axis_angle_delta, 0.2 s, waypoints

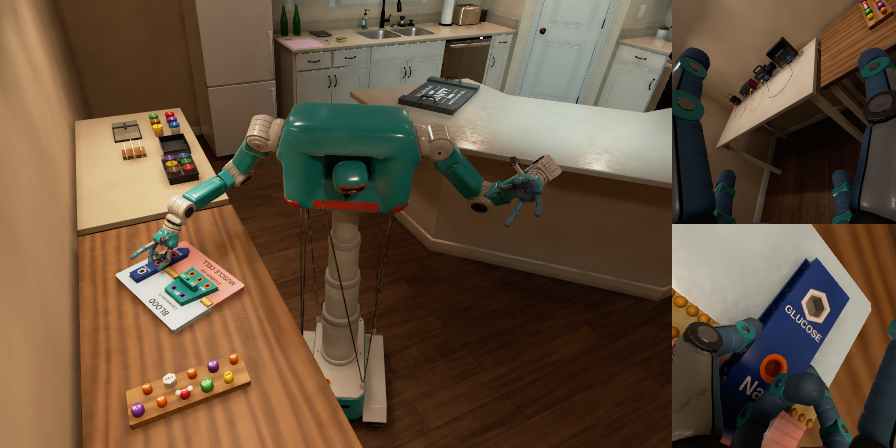R 207 -646 896, 49 -40 -78, -63 -78 0, 43, tips 0 -31 124, 94 0 110, 0 26 124, 17 0 79. L 289 462 1253, 75 -65 -14, -66 -75 -3, 126, tips 0 73 123, 73 0 123, 0 -73 123, -73 0 123. Base. Camera 1370 -1 1904, -82 -2 -57, -4 100 3

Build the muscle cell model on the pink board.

right position: 0.0 0.0 0.0; gripper: 5.7; thumb: 0.0 -0.7 0.0; index: 0.0 0.0 0.0; middle: 0.0 1.2 0.0; ring: 0.0 0.0 0.1
left position: 0.0 0.0 0.0; rotation: 0.02 1.00 0.01 0.1
base: 0.0 0.0 0.0
